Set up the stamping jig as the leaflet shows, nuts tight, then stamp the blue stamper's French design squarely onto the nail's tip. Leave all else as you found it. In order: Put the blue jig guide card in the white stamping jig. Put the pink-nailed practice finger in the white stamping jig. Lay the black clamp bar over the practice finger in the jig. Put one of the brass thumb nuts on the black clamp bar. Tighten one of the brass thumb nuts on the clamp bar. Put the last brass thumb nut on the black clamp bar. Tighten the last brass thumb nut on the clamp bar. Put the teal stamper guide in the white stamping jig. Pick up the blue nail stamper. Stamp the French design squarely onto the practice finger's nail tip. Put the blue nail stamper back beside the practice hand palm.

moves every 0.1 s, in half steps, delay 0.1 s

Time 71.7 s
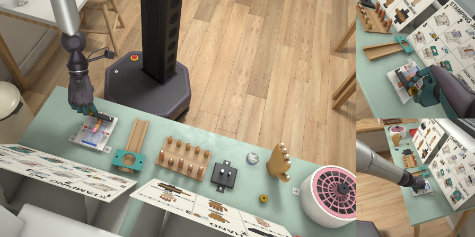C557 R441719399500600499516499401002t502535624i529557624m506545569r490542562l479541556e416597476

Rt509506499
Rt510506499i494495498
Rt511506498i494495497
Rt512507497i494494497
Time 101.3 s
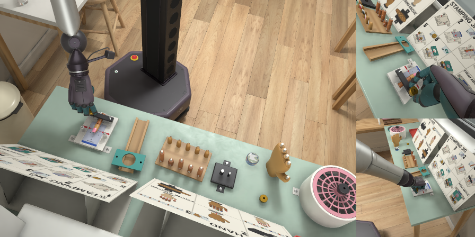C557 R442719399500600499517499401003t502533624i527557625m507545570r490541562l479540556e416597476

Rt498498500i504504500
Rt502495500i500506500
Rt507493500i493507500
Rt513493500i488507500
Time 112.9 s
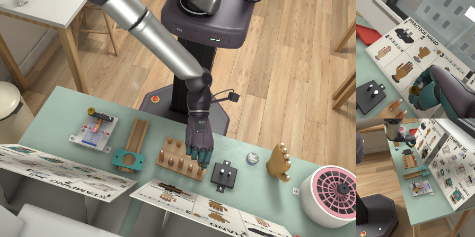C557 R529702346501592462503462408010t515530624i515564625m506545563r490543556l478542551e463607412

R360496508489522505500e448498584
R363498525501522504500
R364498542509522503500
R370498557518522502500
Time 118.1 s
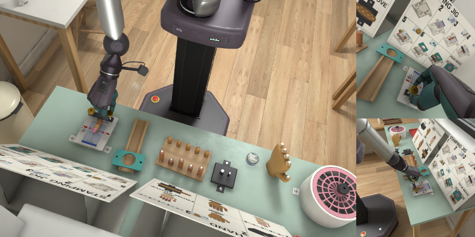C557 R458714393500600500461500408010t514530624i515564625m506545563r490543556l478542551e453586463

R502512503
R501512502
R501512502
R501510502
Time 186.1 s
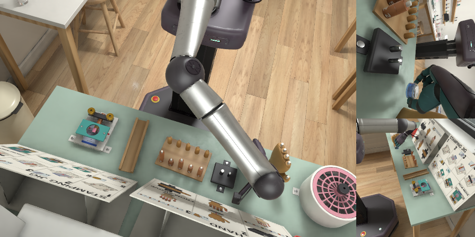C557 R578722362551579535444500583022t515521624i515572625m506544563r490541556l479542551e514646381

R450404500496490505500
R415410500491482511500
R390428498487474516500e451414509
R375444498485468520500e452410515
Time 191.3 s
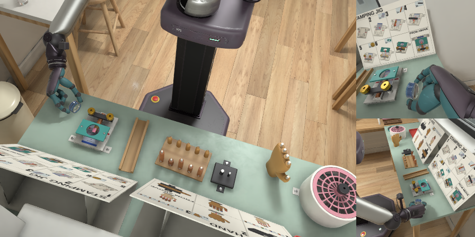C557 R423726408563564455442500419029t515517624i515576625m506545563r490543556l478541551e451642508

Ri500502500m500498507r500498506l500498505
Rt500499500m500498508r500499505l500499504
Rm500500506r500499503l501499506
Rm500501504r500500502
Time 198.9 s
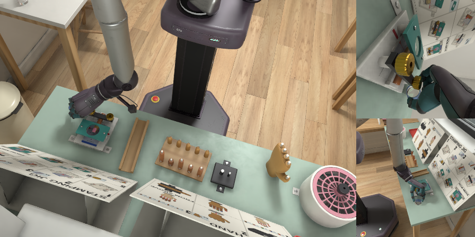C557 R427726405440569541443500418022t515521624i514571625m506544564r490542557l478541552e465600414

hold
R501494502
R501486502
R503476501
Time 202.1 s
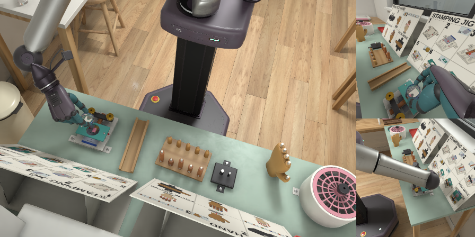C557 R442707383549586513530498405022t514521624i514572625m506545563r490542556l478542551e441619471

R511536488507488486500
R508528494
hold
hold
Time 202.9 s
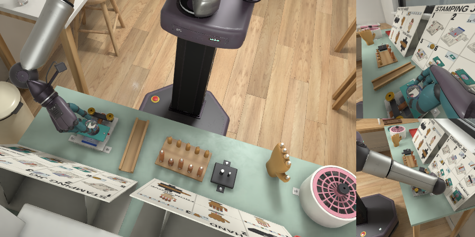C557 R444713382555581520536498407022t514521624i514572625m506545563r490542556l478542551e440628462

R502506499499506498500
R502510499497508499500
R502512499498506501500
R503512501
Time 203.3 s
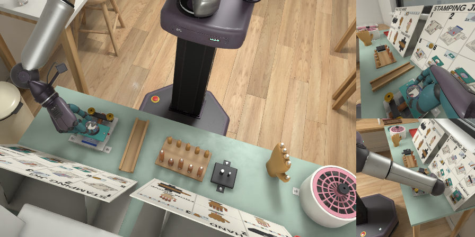C557 R444714381557581518533497406022t514521624i514572625m506545563r490542556l478542551e440629462

R503512501500502500500
R503510501500502500500
R503508501
R506506501
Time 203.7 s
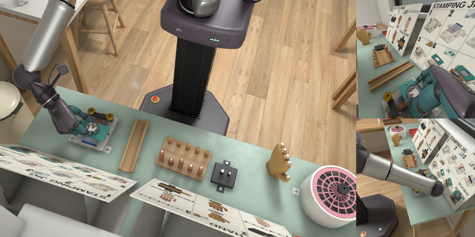C557 R444716381557581517532497405022t514521624i514572625m506545563r490542556l478542551e440630463

hold
R504502502502500496500
R501502502503500491500
R500504500506500484500
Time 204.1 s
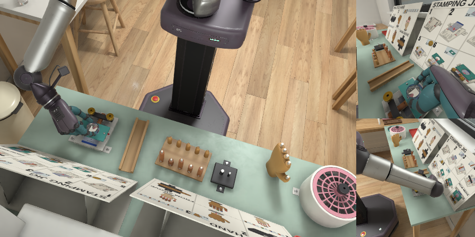C557 R444717381558580517532497405022t514521624i514572625m506545563r490542556l478542551e440631463

R497504499507500481500
R497504499506500484500
R497504499505500487500
R497502499505500489500
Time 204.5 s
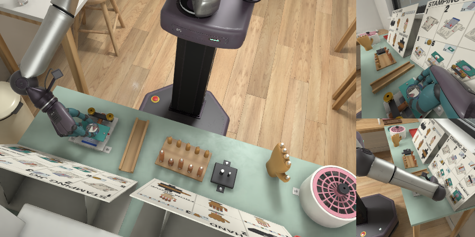C557 R444717381565573520531497405022t514521624i514572625m506545563r490542556l478542551e440635459

hold
hold
hold
hold
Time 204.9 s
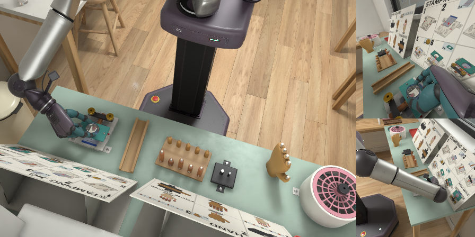C557 R443718381568571521531498405022t514521624i514572625m506545563r490542556l478542551e441638457

R502500503t501515497i503484496
R502502503498500501500t501516497
Ri503483496
R503502501t501517497
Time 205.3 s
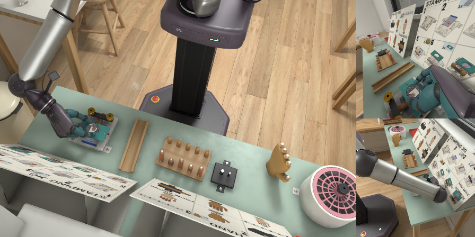C557 R443718381568571521531498405022t514521624i516571625m506545563r490542556l478542551e441638457

R503502501
R503504501499500503500
hold
R504506502
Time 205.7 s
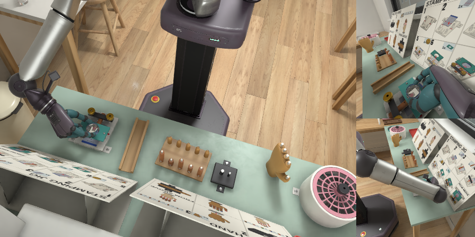C557 R443718381567571520531498405022t514521624i516571625m506545563r490542556l478542551e441638457

hold
R504506502
hold
hold
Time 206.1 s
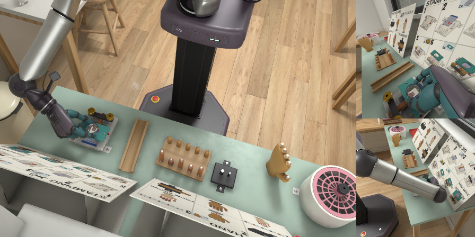C557 R443719381567572520531498405022t515521624i516571625m506545563r490542556l478542551e441638457

hold
hold
hold
R504502502t500516497i501485497
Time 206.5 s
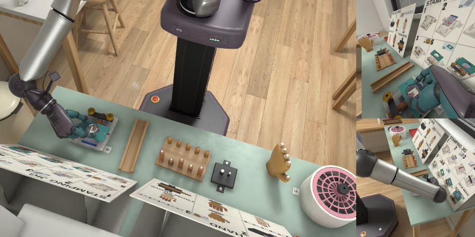C557 R443719381567572520531498405022t515521624i516571625m506545563r490542556l478542551e441638457

R504500502
R504498502t500515497
R504496502502500499500
R502496503501500497500
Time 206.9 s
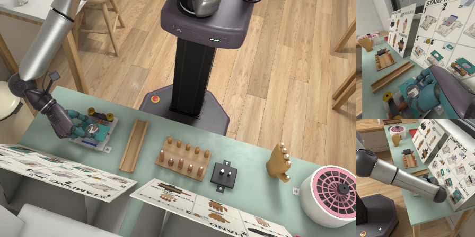C557 R443718381567572520531498405022t515522624i516572626m506545563r490542556l478542551e441638457

R502494503
R501488502t501513497i501486496
R503482501
R503474501
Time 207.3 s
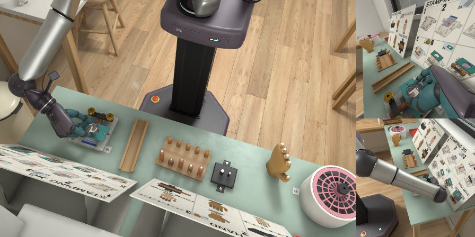C557 R443717381568571520531498405022t514521624i515571625m506545563r490542556l478542551e440638457

R501466502
R497452509499504506500
R492444517496508512500
R488446525494514523500
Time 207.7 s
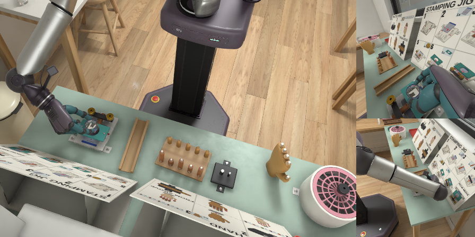C557 R443712381567572520530498405022t515521624i515571625m506545563r490542556l478542551e440634459

R490458528492518532500e505426586
R491470530491522537500e511422587
R492478527491524540500e517424585
R492484527492526542500
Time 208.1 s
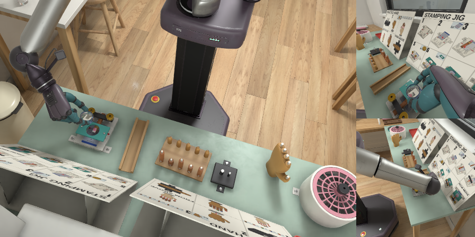C557 R440706385555583510521498402022t515521624i515571625m506545563r490543556l478542551e441622471

R492486524495526542500
R494490526496524544500
R494492523498524543500
R496494522498524543500
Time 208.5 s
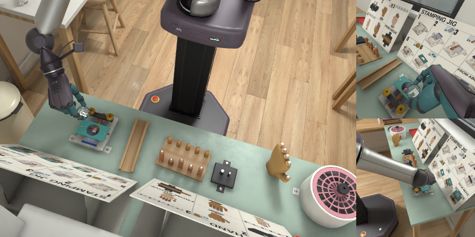C557 R438704389534594501507499400022t515521624i515571625m506545563r490542556l478542551e444609482

R496496522499526542500
R496498522502526542500
R495500521505526543500
R496502519505524543500
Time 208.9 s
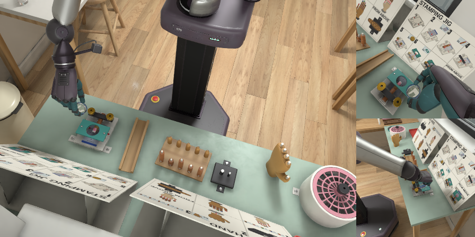C557 R436704392511599498492499400022t515521624i515571625m506545563r490542556l478542551e449597484

R495504518506524542500
R495504518508524543500
R495506518509524542500
R494506516510524544500
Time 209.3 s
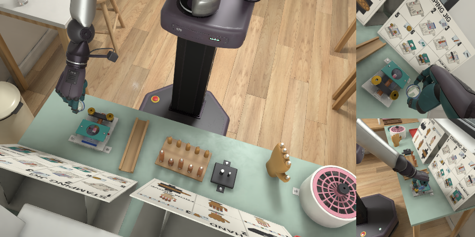C557 R434706395487599502479499402022t515521624i515571625m506545563r490542556l478542551e455583472

R492508517512526543500
R490510517515526543500
R491514518516526542500e544500366
R491518518518526541500e536518374
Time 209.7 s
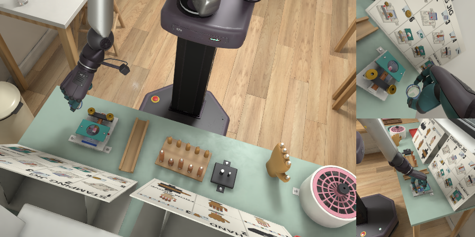C557 R432707398466593512465499406022t515521624i515571625m506545563r490543556l478542551e463575449

R491524518520526540500e530534380
R491530518521524539500
R491540518523524538500
R491552518521522534500
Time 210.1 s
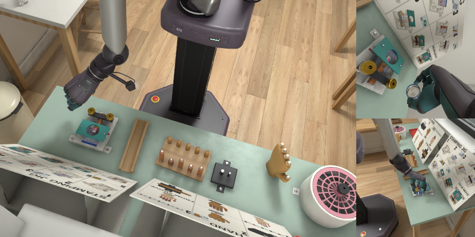C557 R429711402449582527452499412022t515521624i515571625m506545563r490543556l478542551e468579429

R491562516519520528500
R495562513513514520500
R498552508
R501538504
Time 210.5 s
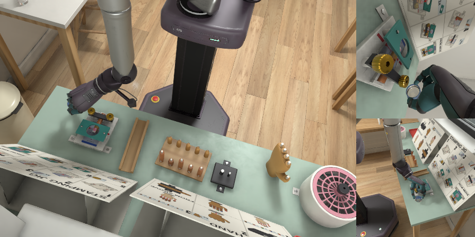C557 R428720404441571540444499417022t515521624i515571625m506545563r490543556l478542551e469592414

R501528504
R501522502
R501516502
R501510502i501488498
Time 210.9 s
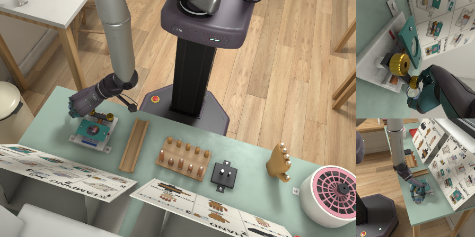C557 R428725405441570541443499418022t515521624i515571625m506545563r490543556l478542551e468598411

hold
hold
hold
Rt501510498i501490498
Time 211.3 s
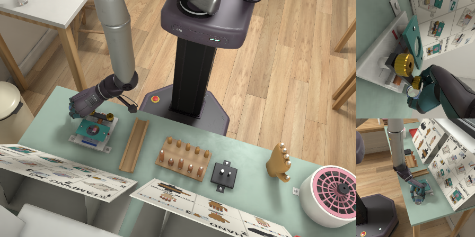C557 R428726405441570540443499418022t515521624i515572625m506545563r490543556l478542551e468600411

Rt500503500i500496500
Rt500499500i500501500
Rt500497500i500503500
R501500502t500495500i500505500
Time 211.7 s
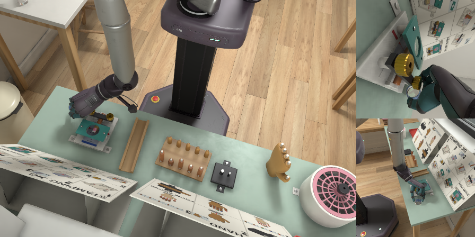C557 R428726405441570540443499418024t515520624i514573626m506545563r490543556l478542551e468600411

Rt500494500i500506500m500499505r500500503l500500503
Rt500496500i501504500m500499506r500499504l500499503
Rm500501507r500498507l501498506
Rm500500506r500499504
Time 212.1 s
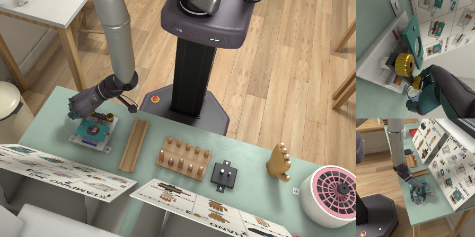C557 R428726405441570540443499418032t515515624i515579626m506544568r490542559l478541554e468600411

R501498502497500495500m500500505r500501503l500500503
R499496503493500490500m500499504r500500502l500500502
R495494503487500480500r500500502l500500502e477472545
R495494506482500474500
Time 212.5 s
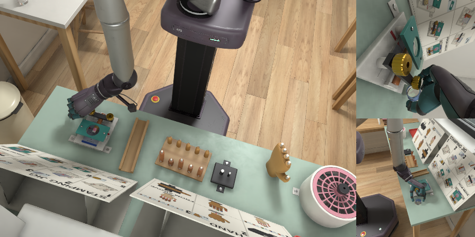C557 R428726405443572539443500418032t515514624i515579626m506544574r490541564l478540558e467599412

R493494507478500467500r500500501
R493494507474500462500r500499501l501499501
R493494507473500460500
R492494510471500461500r500499501
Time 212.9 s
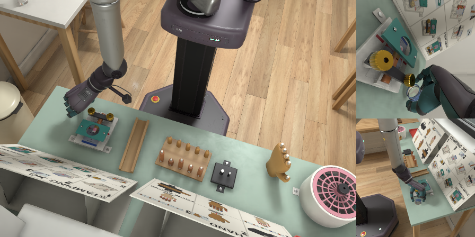C557 R427726405458586529443500418032t515514624i515579626m506544574r490541565l479539560e462593423

R492494510471500461500e452486629
R492496510470500460500e452496639
R491496508472500459500e454508650
R491496508472500459500e459522656
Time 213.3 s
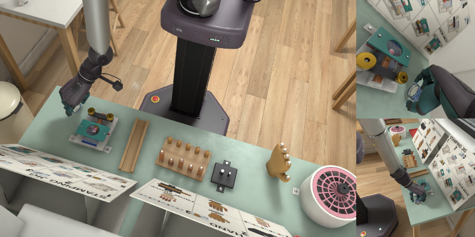C557 R426726406479597514443500418032t515514624i515579626m506544574r490540566l479539560e454590442

R491496508472500459500
R491498508470502460500
R490498510470502460500
R490498510470502460500
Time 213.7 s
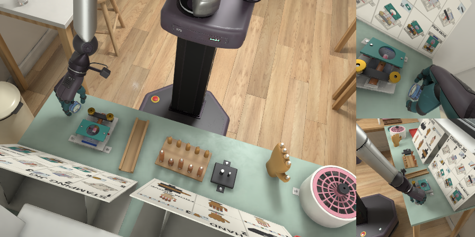C557 R426726406502600499443501418032t515514624i515579626m506544574r490540566l479539560e448594467

R490498510471500461500
R488498508471500461500
R490498507471500461500
R490500507470502460500
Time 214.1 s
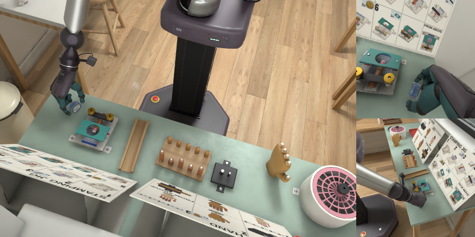C557 R425726407524596484443501418032t515514624i515579626m506544574r490540566l479539560e447610493

R491500508470502460500
R493502507470502460500
R493502507471500461500
R493504504471500461500
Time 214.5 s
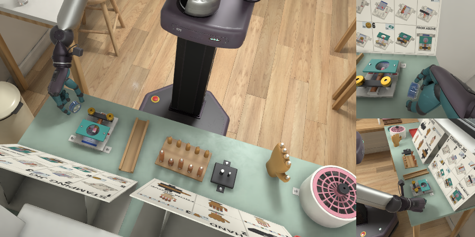C557 R424725407545584469442501419032t515514624i515579626m506544574r490540566l479539560e450628507

R493504504474500465500
R496504505477502470500
R498504504483500478500
R499502503490500485500
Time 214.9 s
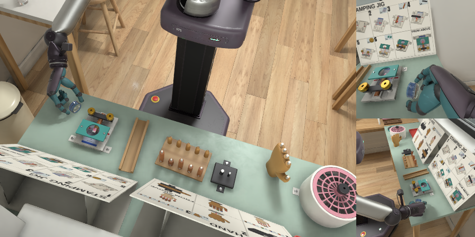C557 R424726408559569458442500419032t515514624i515579626m506544574r490540566l479539560e453643511

R500502500494500492500
hold
hold
hold
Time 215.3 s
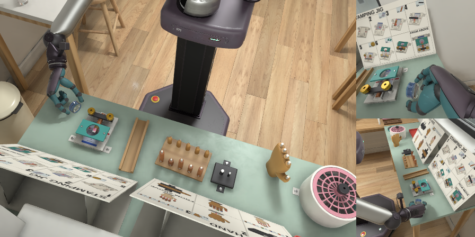C557 R423726408563564455442500419032t515514624i515579626m506544574r490540566l479539560e453647510

hold
Rt500512500i500488500
hold
R501498502t500512500i500488500
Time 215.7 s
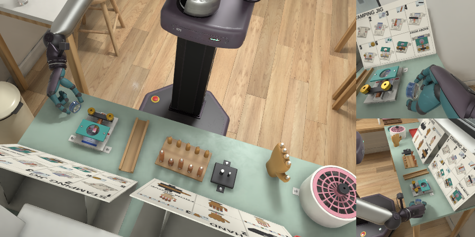C557 R423726408563564455442500419025t515519624i515574626m506544574r490540566l479539560e453647510

Rt500501499i500497499
Rt501506498i501492497m500500498r500501498l500500498
Rt501511497i502487496m500500497r500500497
Rt501513497m500500497l501500497
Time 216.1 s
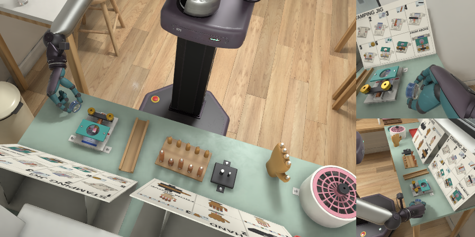C557 R423726408563564455442500419023t515520624i515572625m506544573r490540565l479539559e453647510

Rt501514498m500500497r500500497
Ri501488498m500500497r500500497l501501497
Rt501513498m500500497
Rm500500497r500500497l500500498
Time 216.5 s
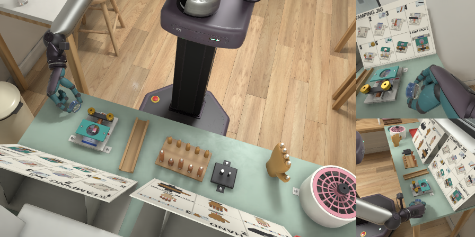C557 R423726408563564455442500419022t515521624i515572625m507544569r490540561l479539556e453647510

Rm500500497l500500498
hold
Rm500500497r500501497l500501498
R503500498
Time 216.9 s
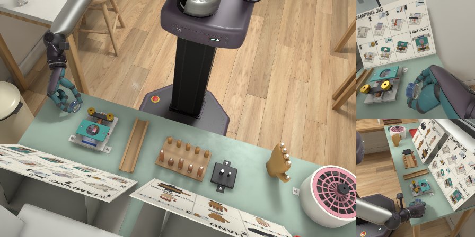C557 R423726408563564455442500419022t515521624i515572625m507544566r490540559l479539554e453647510

hold
Rm500501498r499501499l500501499
hold
hold
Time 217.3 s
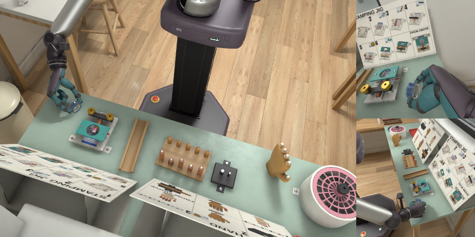C557 R423726408563564455442500419023t515521624i515572625m507544563r490541557l479541552e453647510

R502492499r500502499l500501499
R502486499
R500476500
R501464502
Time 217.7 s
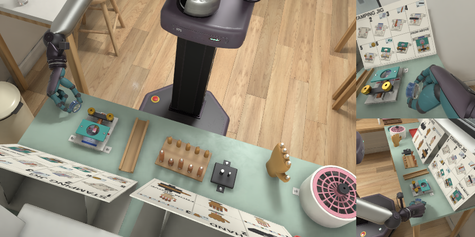C557 R424725408563564455442500419023t515521624i515572625m507545563r490543556l478542551e453646510

R501440502
R504420499500502500500
R515412490504510507500
R530418477511520512500
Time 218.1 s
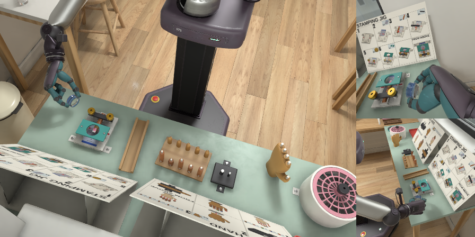C557 R424715408562564455441500419023t515521624i515572625m507545563r490543556l478542551e453640512

R550436464516528516500
R566456455518534519500
R576472448521536520500
R581480445523538520500
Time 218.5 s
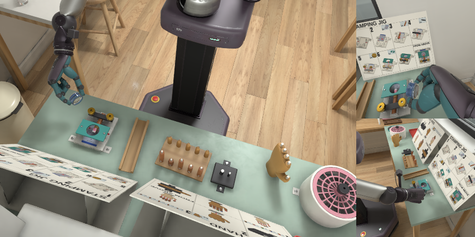C557 R431706402549573452429501429023t515521624i515572625m507545563r490543556l478542551e455623514

R583482444525538519500
R586484444525538519500
R587486443527538518500
R588490445528538517500
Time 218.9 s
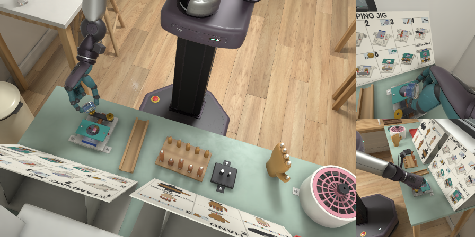C557 R444703392531584455416502446023t515521624i515572625m507545563r490543556l478542551e452601498

R588490445527538515500
R589490447529538514500
R591492448531538513500e553446297
R593494449532538512500e565464311
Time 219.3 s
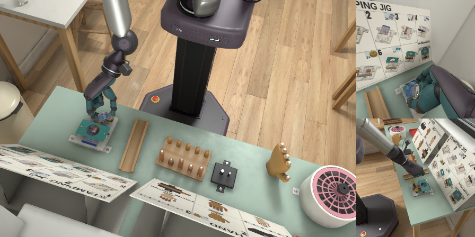C557 R458702383515592463406502466023t515521624i515572625m507545563r490543556l478542551e454585464

R599494450533538509500e567482329
R604494451533538506500e568498347
R607496454533538502500
R611498456532538500500
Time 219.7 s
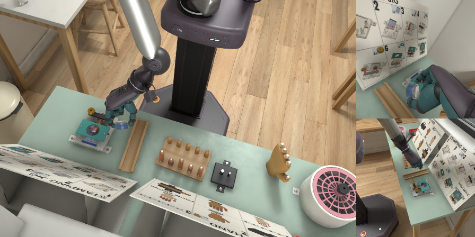C557 R472701375503598478401501488023t515521624i515572625m507545563r490543556l478542551e464580435

R612498458533538499500t500512497
R616500460532538498500
R618502464533538495500e554554398
R620502467532538493500e550564406
